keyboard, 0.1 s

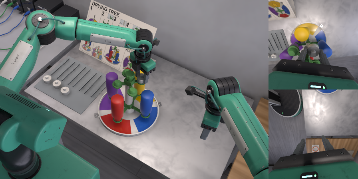R 277 810 487, 1 100 -1, 39 1 92, 60. L 66 905 795, 3 100 0, 66 -2 -75, 43. Base. Camera 1141, 3 78 63, 100 -4 0

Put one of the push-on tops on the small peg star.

L> z15
